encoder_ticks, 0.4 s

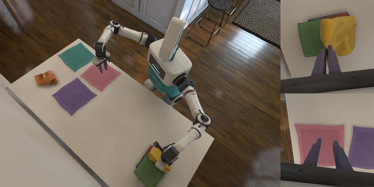R joints 108 41 -88 88 -76 104 -55, 486 -224 1003, 0 0 -100, 97 25 0, 34. L joints 128 65 -118 61 -81 99 -76, 475 572 1001, 6 2 -100, -93 -36 -6, 7. Torso joints 281. Base. Camera 726 568 2128, -31 -37 -88, -86 50 9
3277,2518,1051,3055,1182,3236,1423,34,3500,2785,703,2741,1131,3180,1187,7,281,0,0,2048

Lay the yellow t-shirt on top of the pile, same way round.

3277,2519,1051,3055,1182,3237,1423,34,3457,2765,706,2701,1137,3133,1155,8,281,0,0,2048
